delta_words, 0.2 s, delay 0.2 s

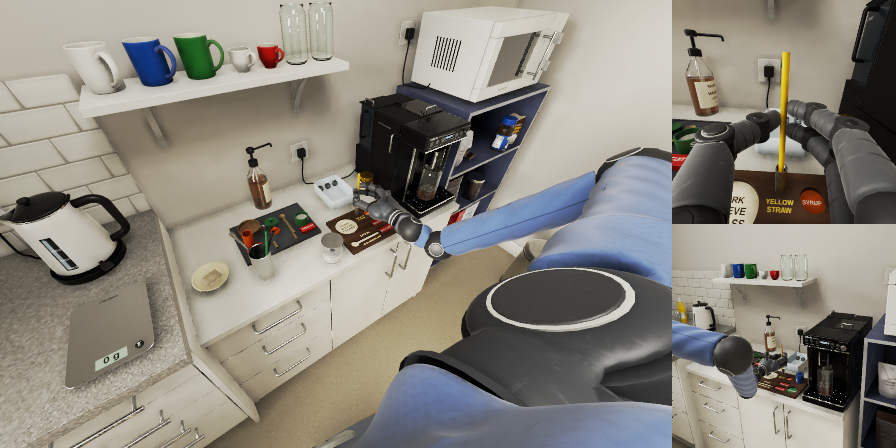R 88 603 808, -57 3 82, 82 1 57, 4, tips 0 -14 176, 15 12 178, -15 13 178. Base. Head -34 44. Camera 745, 0 69 72, 100 0 0

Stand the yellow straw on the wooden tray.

R right 1 down 19 tipaway 0 close 4t500505498i500497498m500496498 B500500500 E500500
